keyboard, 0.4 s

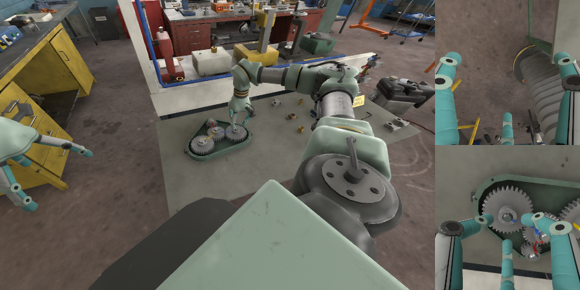R 94 508 568, 0 100 0, -100 0 -3, 49, tips 0 -33 146, 28 16 146, -28 16 146. L -401 329 195, 0 100 0, 75 0 66, 142, tips 0 82 147, 71 -41 147, -71 -41 147. Base. Head -41 50. Camera 609, 0 76 64, 100 0 0

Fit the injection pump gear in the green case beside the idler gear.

R> d37 r64 s3
